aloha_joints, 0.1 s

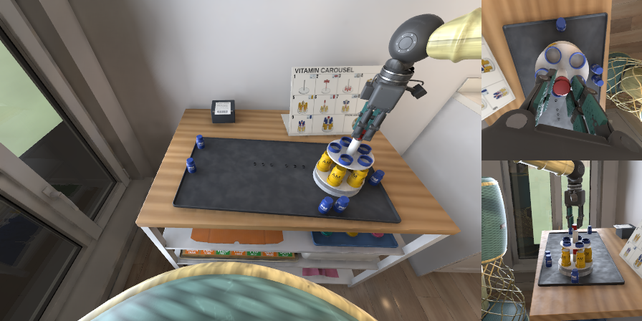R joints 141 40 47 110 123 74 151, 672 -194 1034, 1 0 -100, -98 18 -1, 29. Torso joints 521. Camera 128 22 1371, 67 20 -71, 29 -96 0
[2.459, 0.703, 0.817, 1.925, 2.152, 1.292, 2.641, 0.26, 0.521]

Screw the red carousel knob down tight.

[2.458, 0.703, 0.817, 1.926, 2.152, 1.291, 2.641, 0.38, 0.521]
